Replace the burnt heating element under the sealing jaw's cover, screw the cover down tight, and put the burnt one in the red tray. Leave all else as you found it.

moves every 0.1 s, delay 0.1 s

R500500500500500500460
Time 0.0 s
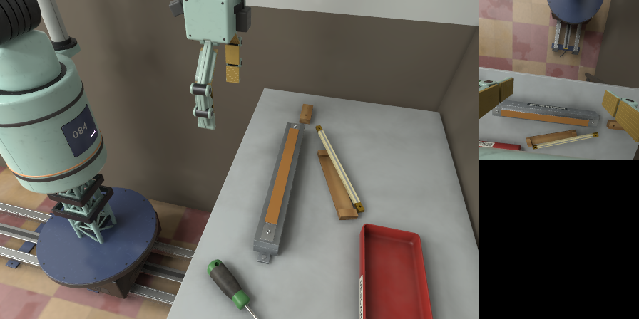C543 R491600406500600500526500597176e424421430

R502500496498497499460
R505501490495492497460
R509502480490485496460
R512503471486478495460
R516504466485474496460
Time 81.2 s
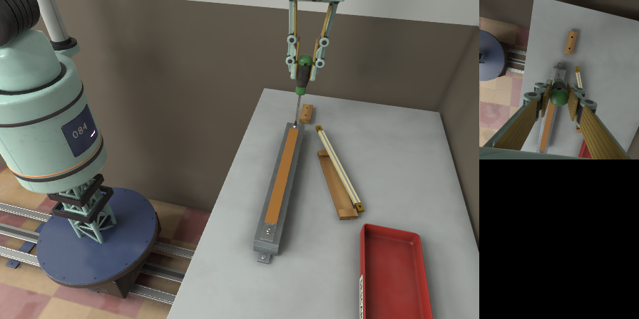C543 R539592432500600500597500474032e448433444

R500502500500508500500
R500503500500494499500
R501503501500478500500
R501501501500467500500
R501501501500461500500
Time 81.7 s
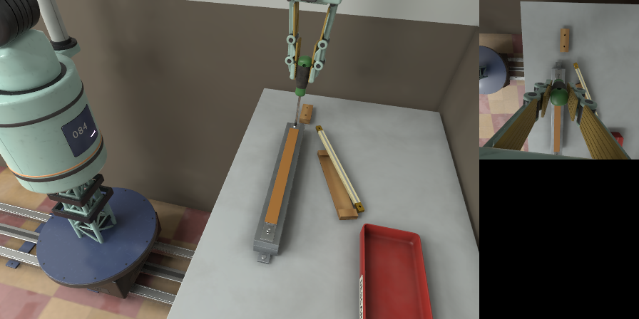C543 R539593432500600500595500469032e448434443

R501501501500459499500
R501501501500459499500
R501501502500460500500
R500501502500460500500
R500501502500460499500
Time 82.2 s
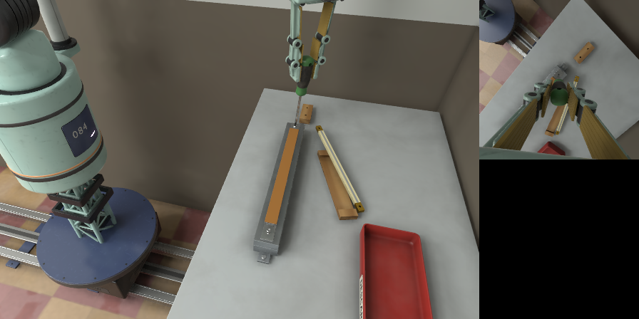C543 R540593432500600500592500539032e449434444

R499501501501459499500
R500501501501459500500
R500501501501460500500
R499501501500460500500
R499501501501460499500
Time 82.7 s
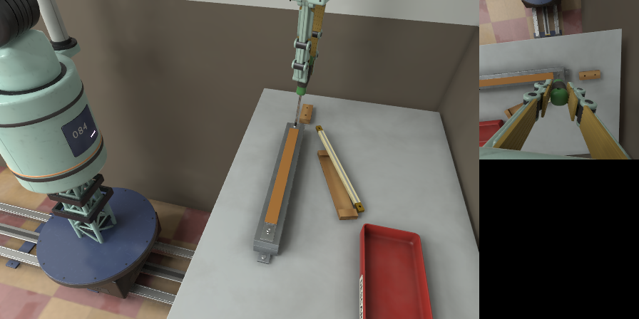C543 R539593433500600500542501591032e448434444

R499501501501460500500
R499501501501460500500
R499501501500460500500
R499501501500459500500
R499501500501459500500
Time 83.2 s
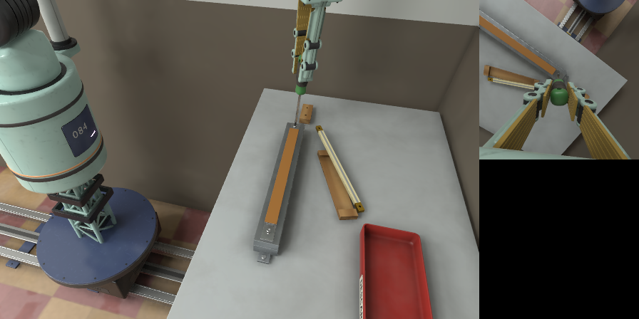C543 R539593433500600499471501596032e448433445

R499501500501460500500
R498501500501460500500
R499501500500460500500
R499501499500460501500
R499501499500460501500
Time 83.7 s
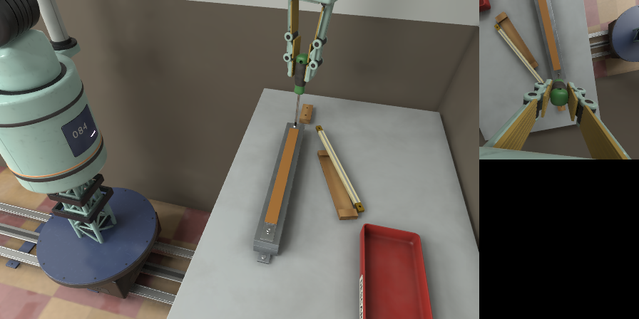C543 R538593433501600499411501545032e447433444

R499501499500460500500
R498501499500460500500
R499501498500460500500
R500501498500460501500
R500501498500460500500
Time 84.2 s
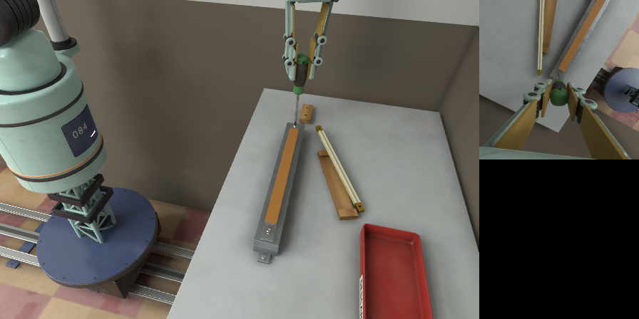C543 R537593433501600500403501474032e447433444

R500501499499459500500
R500501499499459500500
R501501499499460500500
R501501498500462500500
R501501498500468499500
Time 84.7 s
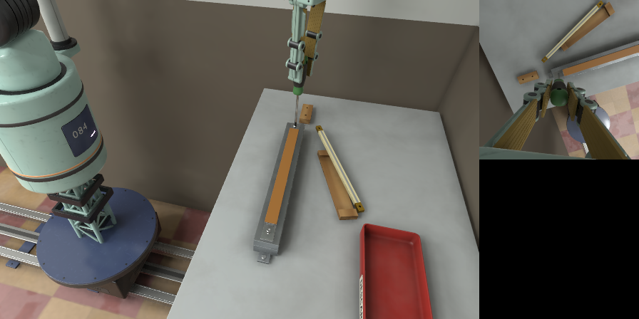C543 R538593432500600500440500420032e447433444

R501501499500476499500
R501501500499487500500
hold
hold
hold
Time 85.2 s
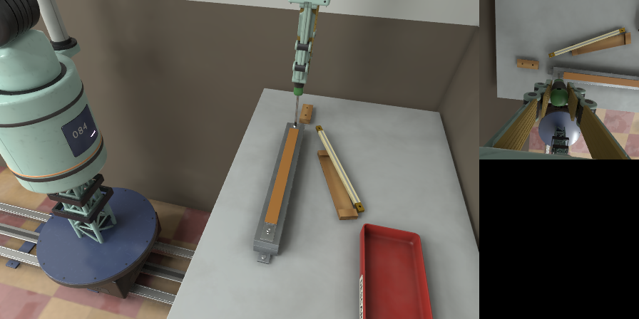C543 R538593432500600500472500404032e447433443

R500499500500507499500
R500498501500516500500
R500497501500528500500
R500498501500537500500
R499499501500541500500
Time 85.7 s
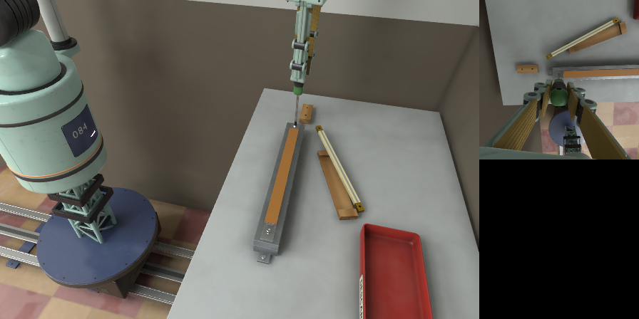C543 R538592432500600500452500412032e447433443

R500500502500542500500
R500500502500542500500
R500500502500543500500
R500499501500543500500
R501499501500543500500
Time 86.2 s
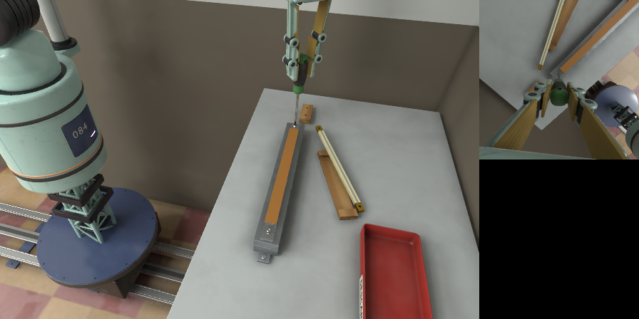C543 R538592433500600500403500477032e447433444

R501500501500542500500
R501500501500542500500
R501500501500542500500
R501500501500543500500
R502500501500543500500
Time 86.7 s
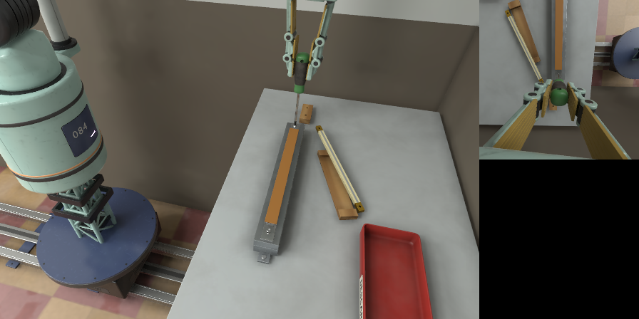C543 R538592433500600500410500544032e447433444

R502500500500542500500
R502500500501542500500
R501500500501543500500
R501500500500543500500
R501500500500543500500
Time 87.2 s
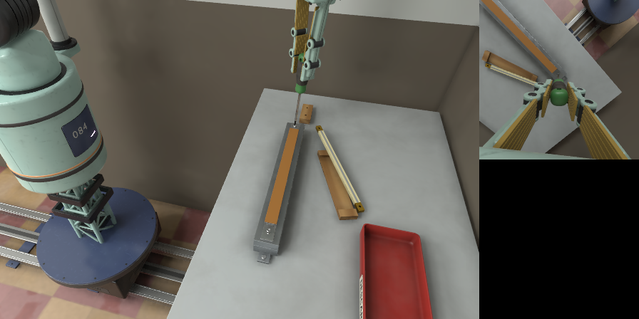C543 R539592433500600500467500594032e448433444

R501500500500542500500
R501500499501542500500
R501500499501542500500
R501500498500543500500
R501500498500543500500
